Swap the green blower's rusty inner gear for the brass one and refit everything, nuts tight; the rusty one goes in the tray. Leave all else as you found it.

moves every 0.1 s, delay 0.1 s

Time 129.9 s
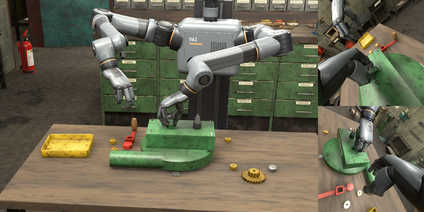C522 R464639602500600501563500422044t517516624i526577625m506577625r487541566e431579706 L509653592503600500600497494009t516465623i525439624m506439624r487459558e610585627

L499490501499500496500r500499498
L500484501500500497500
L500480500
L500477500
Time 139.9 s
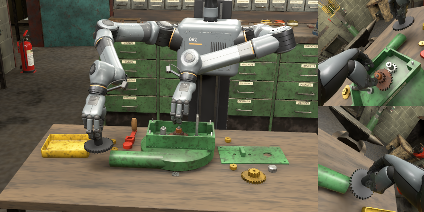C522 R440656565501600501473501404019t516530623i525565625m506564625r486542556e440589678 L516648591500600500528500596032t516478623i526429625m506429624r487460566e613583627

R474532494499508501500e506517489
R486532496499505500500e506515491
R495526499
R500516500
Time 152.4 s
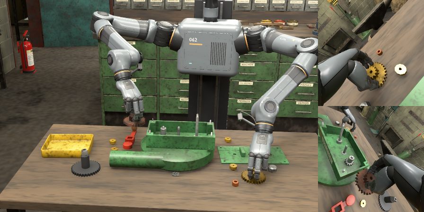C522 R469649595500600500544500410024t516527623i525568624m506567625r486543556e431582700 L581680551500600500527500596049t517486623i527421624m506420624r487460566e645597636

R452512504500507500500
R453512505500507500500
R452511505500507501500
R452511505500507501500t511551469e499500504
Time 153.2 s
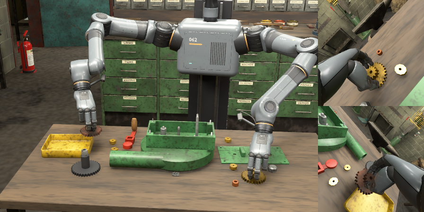C522 R427662598501600500525500403024t518527623i525568624m506567625r486543556e429585705 L581680551500600500527500596049t517486623i527421624m506420624r487460566e645597636

R454511505500507501500
R461509504500506500500
R471506503499504500500
R484502502
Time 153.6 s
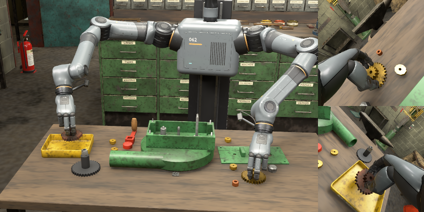C522 R410667600501600500517500401024t518527623i525568624m506566625r486543556e429589703 L581680551501600500527500596049t517486623i527421624m506420624r487460566e645597636

R495499501500501501500
hold
hold
hold
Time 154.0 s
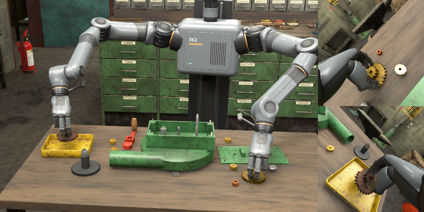C522 R408667600500600500516500401024t518527623i525568624m506566625r486543556e429589703 L581680551500600500527500596049t517486623i527421624m506420624r487460566e645597636

hold
hold
R501497500
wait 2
Rt507551469
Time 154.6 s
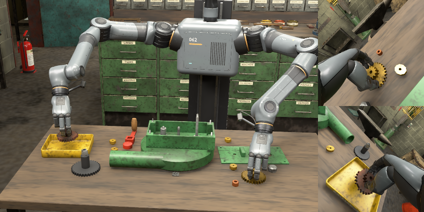C522 R408667600500600500516500401024t518527623i525568624m506566625r486543556e429589703 L581680551500600500527500596049t517486623i527421624m506420624r487460566e645597636

hold
R501500501 Lt500494500i500505500m500505500
R502506502
R502512502 Lm500505500
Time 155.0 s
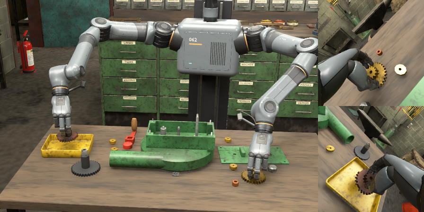C522 R408668600500600500516500401024t516527623i525567624m506567625r486543556e429590703 L581680551500600500527500596045t517484623i526423624m506423624r487460566e645597636

R501516501500500499500e501504495 Lt500496500i500504500m500505500
R500516501e501504494 Li500504500m500505500
R500515500 Lt500497500i500504500m500505500
R501512501 Lt500497500i500504500m500505500
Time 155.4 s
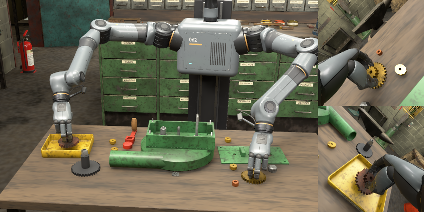C522 R409675600501600500516500401024t516527623i525567624m506567625r486543556e430592700 L581680551501600500527500596034t517479623i526428624m506429624r487460566e645597636

R501507501 Lt500497500i500504500m500505500
R500504500 Lt500497500i500504500m500501500
R500503500 Lt500501500i500499500
R500502501 Lt502479495i499509498m500511496r500500499
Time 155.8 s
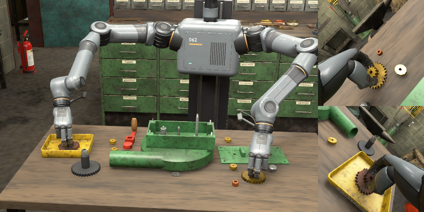C522 R409679600501600500516500401024t516527623i525567624m506567625r486543556e430594700 L581680551500600500527500596029t517477623i526431625m506431625r487460566e645597636

Lt504460484i498520494m500521491r500500497
Lt504460483i498521493
Lt505461482i498522492m500522490r500500497
Lt505459481i498523492m500523490r500500497
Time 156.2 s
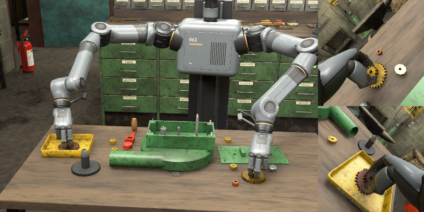C522 R409680600501600500516500401024t516527623i525567624m506567625r486543556e430594700 L581680552500600500527500596025t517473623i525432624m506433624r487460564e645597636

Lt505461482i498522492m500522490r500500497
Lr500500497
R501501500t504530489i499485495m500484493 L500496500t506461482i498521493r500500497
R501500500t500501500i500499500m500499500 L500490500
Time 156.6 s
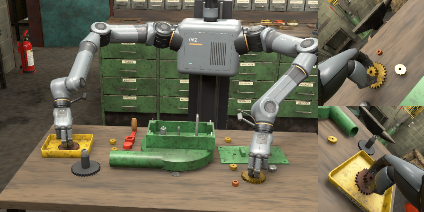C522 R409680600501600500516500401024t516527623i525567624m506567625r486543556e430594700 L581680552500600500527500596025t516473623i525432624m506433625r487460560e645597637

Rt500499500i500501500m500501500 L498479501t506459480i498523492m500523489r500499498
Rt500499500i500502500m500502500 L494469503t507454476i498526490m500526487
Rt500500499i500502500m500502500 L487462508500501500500t508450471i498529488m500528485r500499499
Rt500499500i500502500m500502500 L477461515t509448468i498530487m500529484r500499499
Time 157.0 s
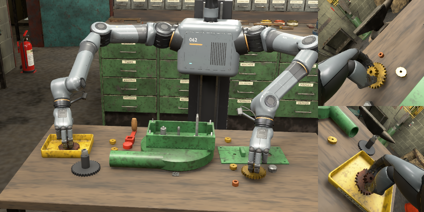C522 R409680600501600500516500401030t516524623i526570624m506569625r486543556e430594700 L579672552500600500527500596024t516473623i525432624m506433625r487459558e646592638

R500496501t500491500i501509500m500508500r500499504 L470462520r500499499e496481500
R500490501t501487500i501513500m500513499r500499505 L467465522m500530484r500499499e492481498
R500483500t501491500i501510500m500509500r500500506 L467465522
R501478499500501500500i500503500m500504500r500499505 L467466522
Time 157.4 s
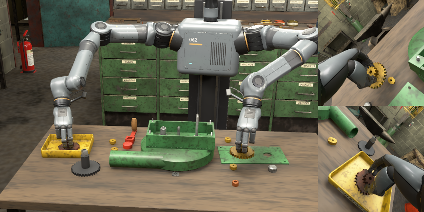C522 R409677600501600500516500401049t517514623i527580625m506579625r487542560e430592701 L566656560500600500527500596024t515473623i525432624m506433625r487458557e644584637

R505476492500503500500i500498500r500499505 L466467522
R511478483500507500500t500501500m500499500 L465469523
R517483474500510500500i500499500r500499502 L464471524e482485495
R520488469500512500500 L464472524
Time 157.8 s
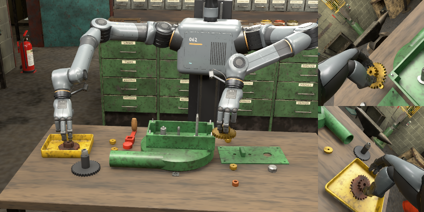C522 R412667595501600500508500400051t517513623i527580625m506580625r487541566e430589699 L551643570500600500527500596024t515473623i525432624m506432625r486458556e638579635

R522491467499513501500r500500501 L463472524500501500500
R522492467499514501500e509496476 L463472524t512449468r500499500
R521492467500514500500e511498474 L463473524
R521491467500514500500e513499473 L463474525
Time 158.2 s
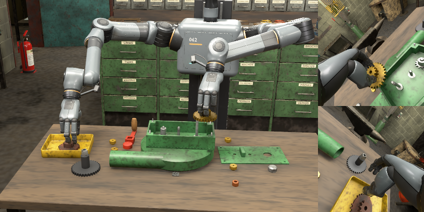C522 R422664580500600500488500401050t517513623i527580625m506580625r487540567e434588688 L534631580500600500528500596024t516473623i525432624m506433625r486457556e627573633

R520492469499513500500 L465488524
R518493472499512500500 L469510520
R515494477500510500500 L477530514e479510493
R512495481500507500500 L485542510e484515493
